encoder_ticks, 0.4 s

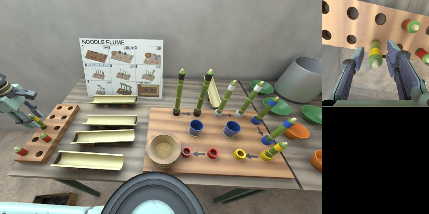R joints -88 99 82 76 83 100 100, 618 451 91, 0 0 -100, -100 0 0, 43. Torso joints 590. Base. Head -8 48. Camera 234 -11 518, 66 -9 -74, -14 -99 0
1051,3177,2982,2911,2991,3184,3190,43,590,0,0,2048,1957,2595

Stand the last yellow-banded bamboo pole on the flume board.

1052,3178,2981,2911,2990,3184,3190,0,590,0,0,2048,1957,2594
